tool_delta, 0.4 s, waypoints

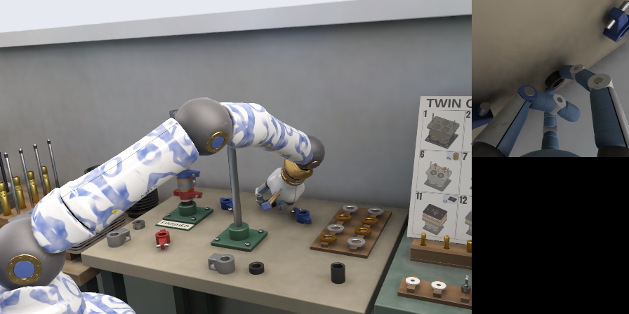R 56 480 1170, -30 72 63, -30 -70 65, 35, tips 0 28 102, 21 11 148, -21 12 148. Base. Camera 1268, -2 28 96, 100 9 0

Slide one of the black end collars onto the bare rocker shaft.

R511514461504501500484t500500501i495498499m505499498 B500500500
